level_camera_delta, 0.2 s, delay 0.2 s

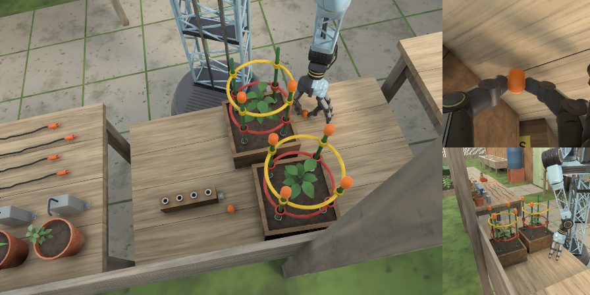R 235 1111 664, -12 94 -32, 94 0 -33, 18, tips 0 -22 175, 30 104 172, 0 19 177, -30 102 172. Base. Camera 1158, -10 90 42, 99 11 0

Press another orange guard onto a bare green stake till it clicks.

R515415503500508500485t500531485i500494503m500456475r500494504 B500500500
